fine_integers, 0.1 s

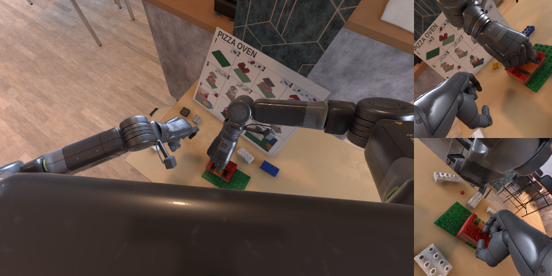R 241 -36 52, 0 0 -100, -91 42 1, 8, tips 18 30 107, 18 62 108, 7 44 68, -10 42 60, -21 40 54. L 289 105 92, 0 0 -100, -71 70 0, 22, tips 16 -21 107, 17 -72 108, 6 -44 74, -10 -40 66, -21 -39 59. Base. Head 5 66. Camera 55 6 692, 39 3 -92, 9 -100 0
24096,-3590,5236,16900,-26466,-90,809,1775,2978,10654,1792,6154,10758,652,4420,6791,-996,4155,6042,-2130,4031,5434,28876,10484,9219,-12069,28987,-5,2191,1637,-2114,10674,1705,-7246,10791,649,-4364,7402,-961,-3998,6598,-2094,-3874,5930,0,0,0,859,11528

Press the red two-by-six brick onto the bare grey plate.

24103,-3630,4984,16906,-26467,-87,430,1750,3150,10538,1890,5859,10667,653,4423,6807,-1055,4129,6022,-2134,4016,5471,28879,10495,9206,-12072,28991,-7,2191,1633,-2110,10672,1727,-7281,10804,650,-4366,7413,-962,-3999,6611,-2079,-3875,5846,11,-8,-2,868,11522
